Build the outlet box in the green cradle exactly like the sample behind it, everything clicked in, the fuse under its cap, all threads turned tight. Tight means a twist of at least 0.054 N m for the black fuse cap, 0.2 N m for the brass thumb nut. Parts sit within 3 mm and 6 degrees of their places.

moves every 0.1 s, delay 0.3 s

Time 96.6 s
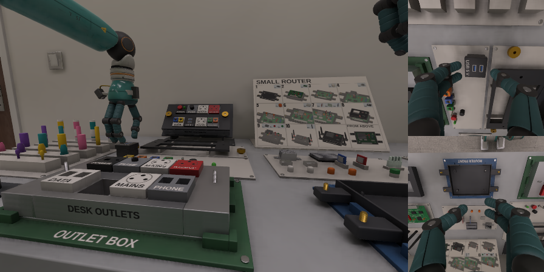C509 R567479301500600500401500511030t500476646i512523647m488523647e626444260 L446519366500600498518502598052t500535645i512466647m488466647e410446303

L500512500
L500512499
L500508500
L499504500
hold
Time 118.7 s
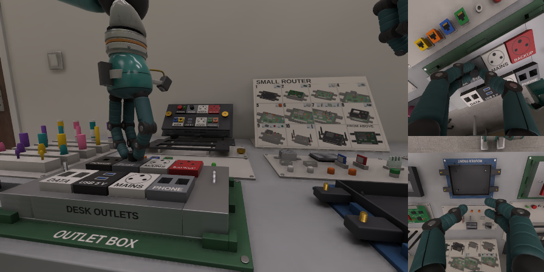C509 R567479301500600500401500511030t500476646i512523647m488523647e625444260 L471518319501600498569498428008t500513645i512489646m488486646e402442297

L498500501500558500500
L498500501500559500500e499504501
L498500502500559500500
L498500502500555500500
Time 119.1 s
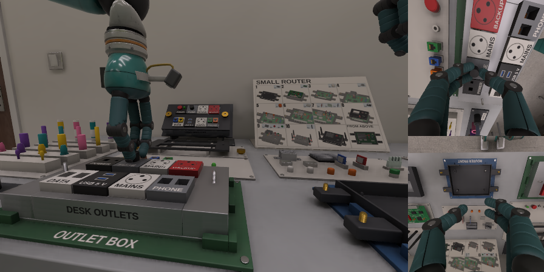C509 R567480301500600500401500511030t500476646i512523647m488523647e625444260 L471518318499600498487497401008t500513645i512489646m488486646e401445298

L499500502500534500500
hold
hold
hold
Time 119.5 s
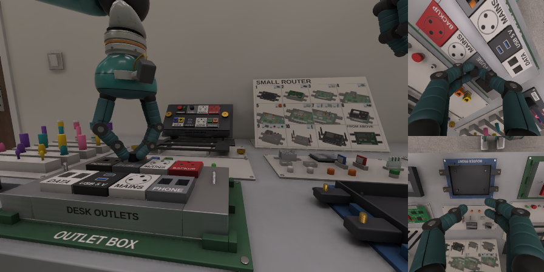C509 R567480301500600500401500511030t500476646i512523647m488523647e625444260 L470518318498600498417497445008t500513645i512489646m488486646e400448298

Lt500496498i500502499m500504499
L500500501501494500500t500501500i500501500m500501500
L500500501503474498500t500502500i500498500m500499500e497495496
L500500500505453496500t500502500i500497500m500497500
L500500500504443497500t500503500i500495500m500496500e499493496
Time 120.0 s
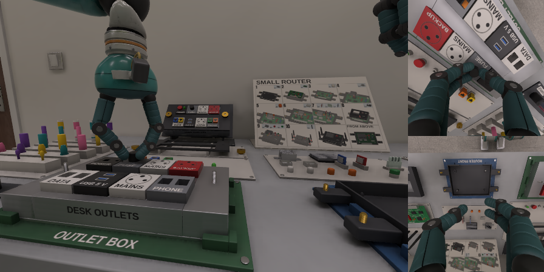C509 R567480301500600500401500511030t500476646i512523647m488523647e626444260 L470518318498600498416497445009t500513645i512489646m488486646e400448298

L501500500501440499500
L502500500500441500500m500499500
L502500500500441500500t500502500i500498500m500501500e506494502
L501500501500441500500m500501500
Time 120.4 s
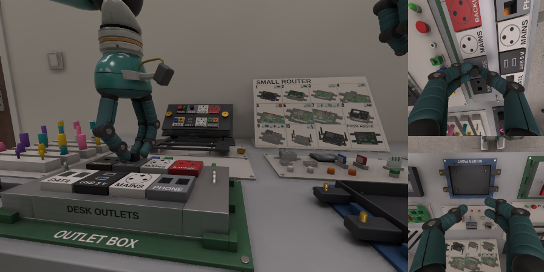C509 R567479301500600500401500511030t500476646i512523647m488523647e626444260 L470518318501600503471503404016t500516645i512485646m488483646e399446297

L502499501500441500500
L501500501500441500500m500499500e506493501
L501500501500441500500
L501500501500441500500
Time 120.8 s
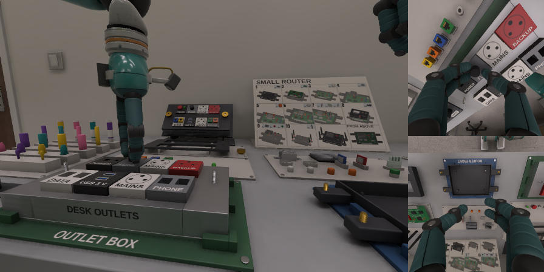C509 R567480301500600500401500511030t500476646i512523647m488523647e626444260 L471518319497600502566504425019t500519646i512483646m488483646e403443298

L500500501500441500500e504495500
L500500502500441500500
L500500502500442500500e502495499
L499500501500442500500
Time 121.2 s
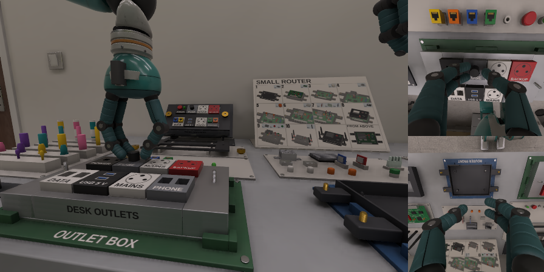C509 R567479301500600500401500511030t500476646i512523647m488523647e626444260 L471518319496600499600504505020t500519646i512483646m488482646e405441298

L499499501500441500500e500494497
L498500501500441500500
L498500501500441500500e499494496
L499500500500442500500
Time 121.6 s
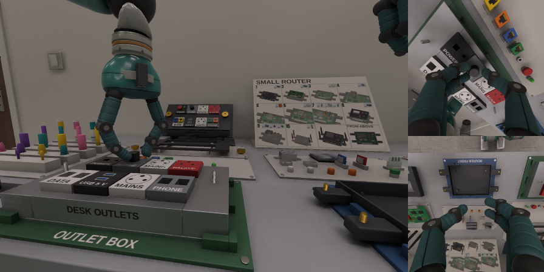C509 R567480301500600500401500511030t500476646i512523647m488523647e625444260 L471518320497600496568505573020t500519646i512483646m488482646e405439298

L499500500500441500500
L498500499500441500500e499492495
L498500499500441500500
L499500499500442500500
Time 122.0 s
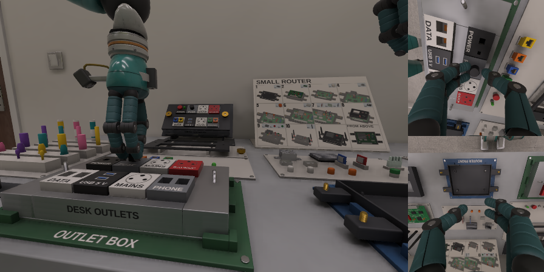C509 R567479301500600500401500511030t500476646i512523647m488523647e625444260 L471518320501600496474505596020t500519646i512483646m488482646e404436295

L499500499499442500500e501491495
L499500499500440500500
L500500498500445500500t500496500i500503501m500503501
L500500498500467500500t500495500i500504501m500504501
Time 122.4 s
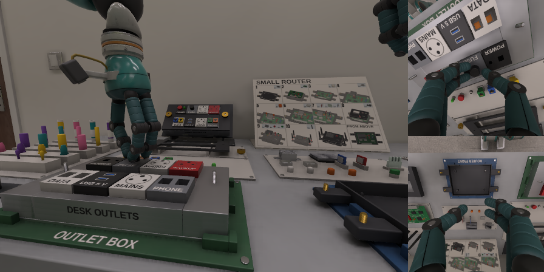C509 R567480301500600500401500511030t500476646i512523647m488523647e626444260 L470518319504600498408504540020t500519646i512483646m488482646e404432293

L500500500500494500500t500495500i500504500m500504500
L500500501500524500500t500496500i500505500m500506500
L500500502500548500500t500496498i500504498m500504498e499506503
L501500502500557500500t500491496i500507497m500506497
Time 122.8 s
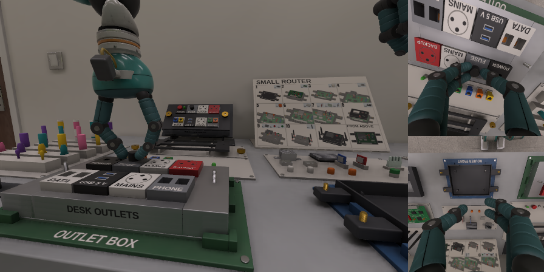C509 R567479301500600500401500511030t500476646i512523647m488523647e626444260 L470518319504600500401504490014t500515646i512485647m488484647e404430292

L501500501500559500500t500488494i500510496m500509496
L501500501500559500500m500508497
L501499501500559500500t500488495m500508497e503506505
L502499501500559500500
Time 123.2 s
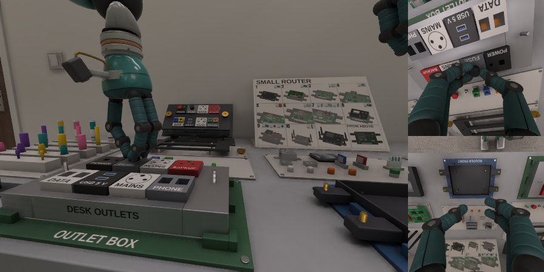C509 R567479301500600500401500511030t500476646i512523647m488523647e626444260 L470518319503600497424504565009t500513645i512487646m488487646e404434294

L502500500500558500500
L502499500500558500500e502505504
L502499499500559500500
L501500499500559500500e502504503
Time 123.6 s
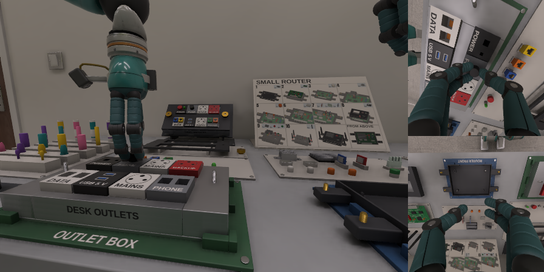C509 R567480301500600500401500511030t500476646i512523647m488523647e625444260 L471518320500600495492505600009t500513645i512487646m488487646e404436296

L501500499500559500500
L501499499500558500500
L500499498500558499500e498503500
L500500498500559499500
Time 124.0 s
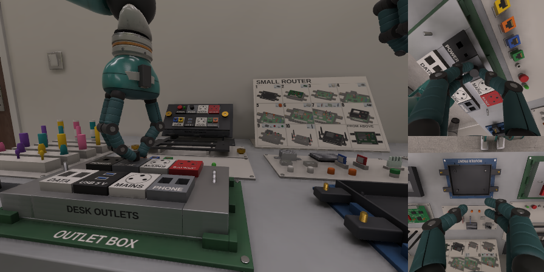C509 R567479301500600500401500511030t500476646i512523647m488523647e625444260 L471518320496600496580505559009t500513645i512487646m488487646e405439298

L500500498500559500500
L499499499500558500500e496504499
L499499499500559500500
L499499499500559500500
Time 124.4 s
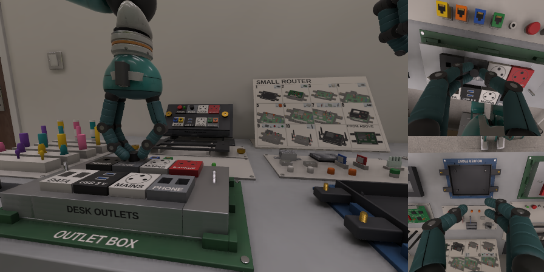C509 R567479301500600500401500511030t500476646i512523647m488523647e625444260 L471518319496600500597504475009t500513645i512487646m488487646e404442298

L498500499500559500500e493505498
L498500500500559500500
L498499500500558500500e494503497
L498499500500559500500
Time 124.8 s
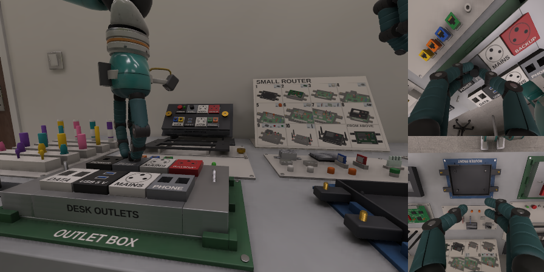C509 R567479301500600500401500511030t500476646i512523647m488523647e625444260 L471518318497600502551504414009t500513645i512488646m488487646e403444298

L499500501500559500500
L499499501500559500500e495504498
L499499501500555500500
L500499501500534500500
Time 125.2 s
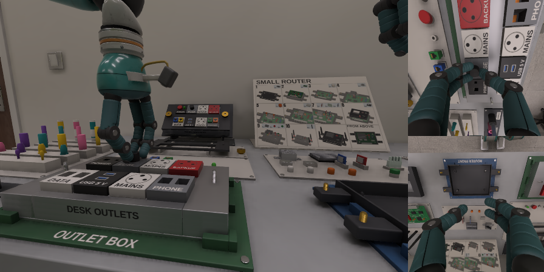C509 R567480301500600500401500511030t500476646i512523647m488523647e626444260 L470519318501600503465503406009t500513645i512488646m488487646e399446297

hold
hold
L500499500500500500500
hold
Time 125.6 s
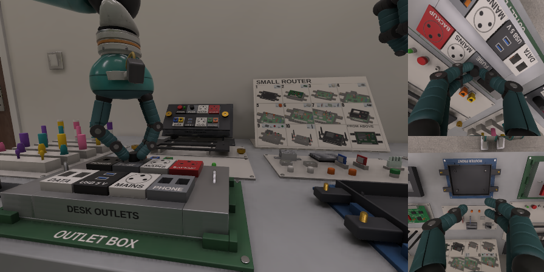C509 R567479301500600500401500511030t500476646i512523647m488523647e626444260 L470519319503600502416504445009t500513645i512488646m488487646e398448296

Lt500491496i500507497m500506498
L500499500500499500500t500497499i500502499m500502499
L500499500500495500500t500501500i500499500m500499500
L501500500500476500500t500502500i500498500m500498500e502495500
L501500499500457500500t500503500i500497500m500497500
L501500499500448500500i500497500m500497500
L501500499500445500500t500502500e506496502
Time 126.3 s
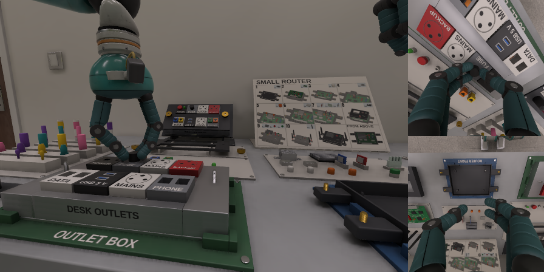C509 R567479301500600500401500511030t500476646i512523647m488523647e626444260 L470519319503600502421504439011t500515645i512486647m488486646e398447296

L501500499500444500500i500498500
L502500500500445500500t500502500e507493502
L502500501499445500500m500499500
L501500501500444500500
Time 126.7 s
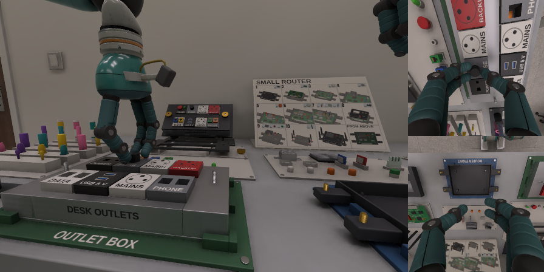C509 R567479301500600500401500511030t500476646i512523647m488523647e626444260 L471518318500600504488504401017t500517645i512483647m488483646e400445297

L500500500500445500500e506494501
L501500501500445500500
L501500501500445500500
L500501501500445500500e503495500
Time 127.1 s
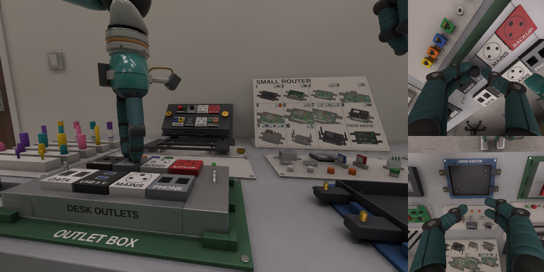C509 R567479301500600500401500511030t500476646i512523647m488523647e625444260 L471518319497600502558504418019t500519645i512482647m488482646e402444298

L500500502500445500500
L501499502500445500500
L500500501500445500500e502495499
L499500501500445500500
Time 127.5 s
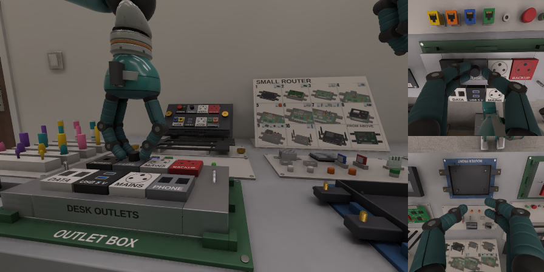C509 R567479301500600500401500511030t500476646i512523647m488523647e625444260 L471518319496600499599504489020t500519645i512482647m488482646e404441298

L499500501500445500500
L499500501500449500500t500496500i500504500m500504500e499495497
L499500501500468500500t500495500i500505500m500505500
L499500500500494500500t500495500i500505500
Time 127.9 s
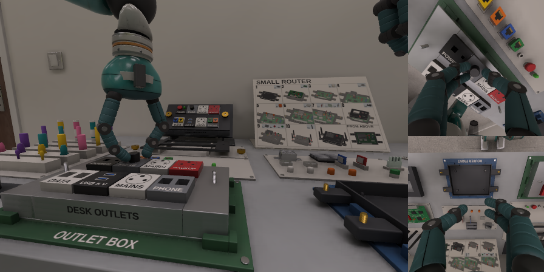C509 R567480301500600500401500511030t500476646i512523647m488523647e626444260 L471519320497600496575505566020t500519645i512482647m488482646e405440298

L500500500500523500500t500495500i500505500m500505500
L501500499500545500500t500496498i500504499m500503499e502502502
L501500499500554500500t500490496i500507497m500507497
L501500499500553500500t500486493i500510495m500510495
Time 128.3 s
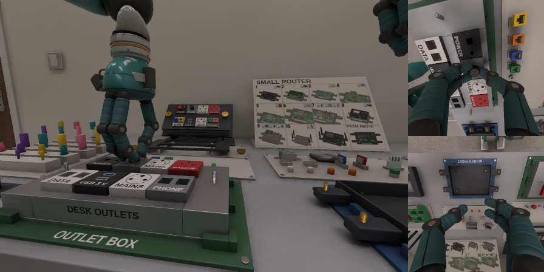C509 R567480301500600500401500511030t500476646i512523647m488523647e626444260 L471518320499600495542505591012t500515646i512486647m488486647e405439297

L501500499500545500500
L501500499500537500500t500485494i500511496m500511496e499500500
L500499499500533500500t500486494
L500499499500532500500
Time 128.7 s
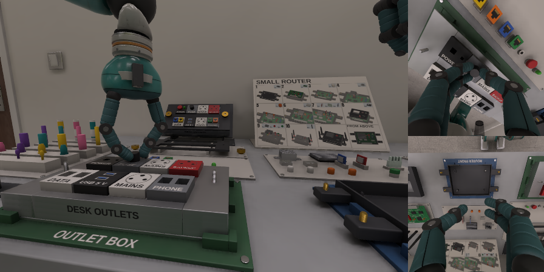C509 R567479301500600500401500511030t500476646i512523647m488523647e626444260 L471519319496600497593505536008t500513645i512488646m488488646e405441298

L500500499500532500500
L500500499500532500500
L499499499500532500500
L499500499500532500500e497499498
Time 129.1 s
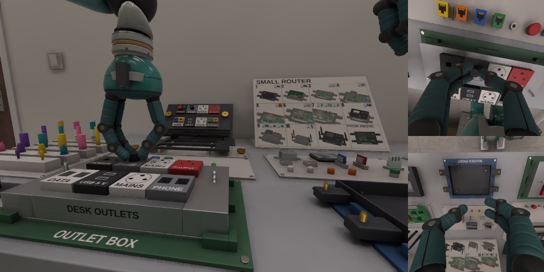C509 R567479301500600500401500511030t500476646i512523647m488523647e625444260 L471519319495600499600504492008t500513645i512488646m488488646e405441298

L499500499500531500500
L499499499500530500500
L499500499500523500500
L500500500500516500500
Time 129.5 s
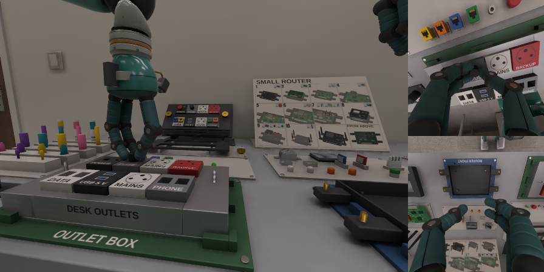C509 R567479301500600500401500511030t500476646i512523647m488523647e625444260 L471519319496600501581504441008t500513645i512488647m488488646e403442298

L500499500500512500500
L500499500500510500500i500513495m500508497
L500500500500499500500
hold
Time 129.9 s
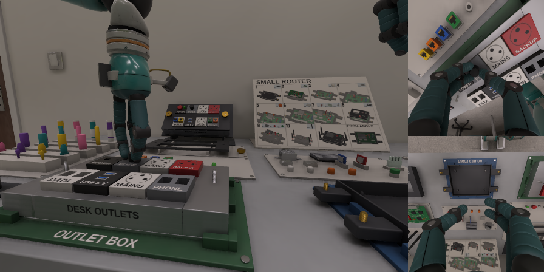C509 R567479301500600500401500511030t500476646i512523647m488523647e626444260 L471519318497600502558504419008t500513645i512487647m488489646e402444298

hold
hold
hold
Lt500489495i500511495m500506497
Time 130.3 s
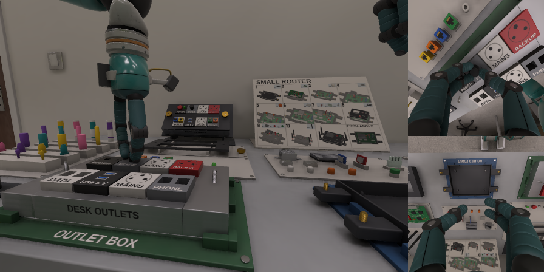C509 R567479301500600500401500511030t500476646i512523647m488523647e626444260 L471518318497600502558504418007t500513645i512487647m488490646e402444298

Lt500496498i500504498m500502499
Lt500501500i500499500m500499500
Lt500502500i500498500m500498500
Lt500503500i500497500m500497500
Lt500504500i500497500m500496500
Lt500503500i500497500
Lt500501500m500497500
Lm500499500
L501496498t500501500m500498500
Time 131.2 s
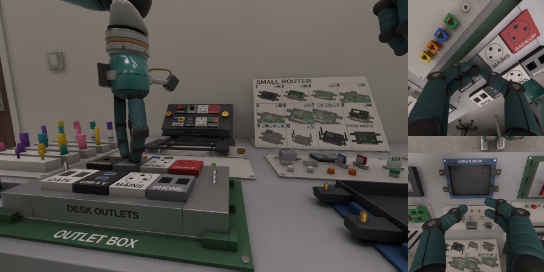C509 R567479301500600500401500511030t500476646i512523647m488523647e626444260 L471518318497600502557504418016t500517645i512483647m488486646e402444298

L501491497500499500500t500501500i500501499
L503486498500496500500t500497499i500504499m500502500
L506483501500492500500t500499501i500502500m500501501
L514488507500478500500t500496499i500504499m500503499
L523496512500462500500t500500501i500500501m500499500e526492511
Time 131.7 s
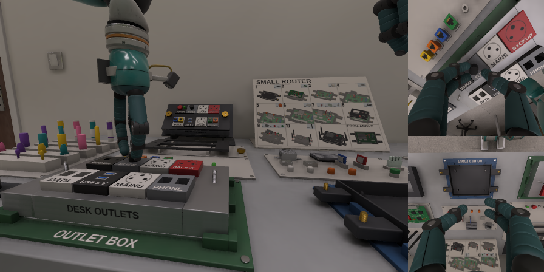C509 R567479301500600500401500511030t500476646i512523647m488523647e625444260 L471516318497600502559504419019t500519645i512482647m488483646e403442297

L527499514500454500500m500499500e532491512
L528500514500452500500m500499501
L528500513500451500500
L528500513500451500500i500500499
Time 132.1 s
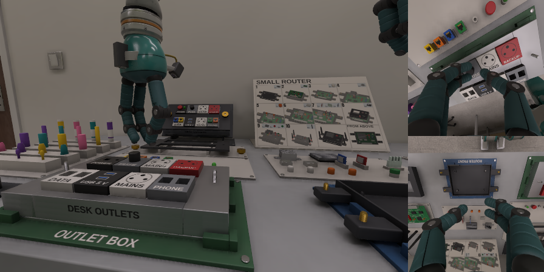C509 R567479301500600500401500511030t500476646i512523647m488523647e626444260 L479512321496600501586504450014t500516645i512484647m488485646e412439301

L528500514500452500500e533495507
L528500514501452501500
L527500514501453501500
L527503514500453500500
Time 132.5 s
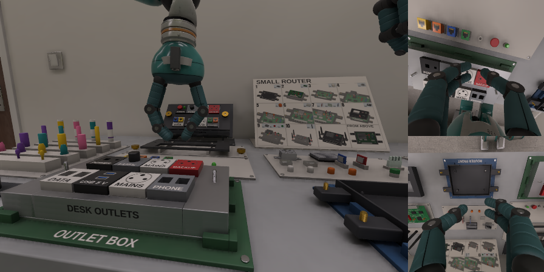C509 R567479301500600500401500511030t500476646i512523647m488523647e625444260 L491512327495600497597505522016t500517646i512484647m488484647e427438306

L524513512500458500500
L519524509501466500500
L511526505501479500500e515509504
L504522502500492499500e507507503
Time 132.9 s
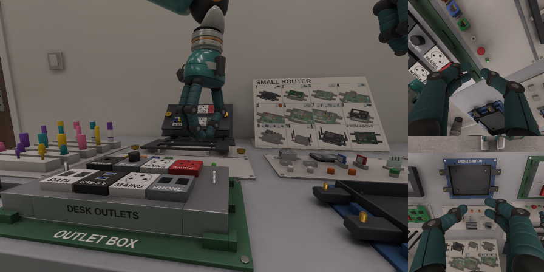C509 R567479301500600500401500511030t500476646i512523647m488523647e625444260 L502512333496600495565506576016t500517646i512484646m488484647e437438307

L501513501e500506502
hold
hold
hold
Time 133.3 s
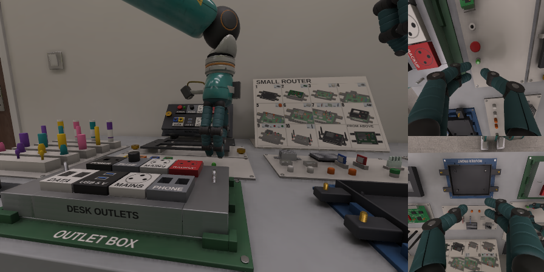C509 R567479301500600500401500511030t500476646i512523647m488523647e625444260 L508523335498600494536506593016t500517646i512484646m488484647e444442309

hold
L499502502
L498504503500500501500
L499508502
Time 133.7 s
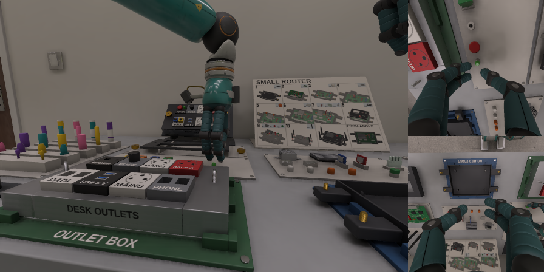C509 R567479301500600500401500511030t500476646i512523647m488523647e625444260 L508523336498600494537506593016t500517646i512484646m488484647e444442309

L500510500
L500510499
L500507500
L500504500
